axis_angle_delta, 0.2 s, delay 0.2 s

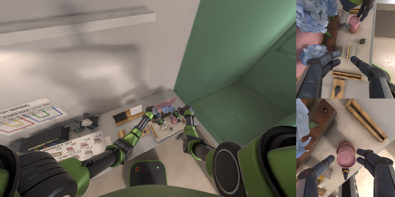R 536 -312 865, -2 0 -100, -39 -92 1, 54, tips 0 -36 145, 12 35 146, -12 35 147. L 486 -163 951, 27 -34 -90, -90 -41 -12, 23, tips 0 21 146, 12 -19 146, -12 -19 146. Base. Camera 109 -7 1830, 60 -4 -80, -6 -100 0

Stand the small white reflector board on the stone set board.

right position: -0.4 0.3 4.4; rotation: 0.00 -0.85 0.52 1.5; gripper: 5.4; thumb: 0.0 0.1 0.0; index: 0.0 0.0 0.0; middle: 0.0 0.0 0.0
left position: 0.0 7.7 1.3; rotation: -0.37 -0.79 0.49 1.5; thumb: 0.0 0.0 0.0; index: 0.0 0.0 0.0; middle: 0.0 0.0 0.0
base: 0.0 0.0 0.0
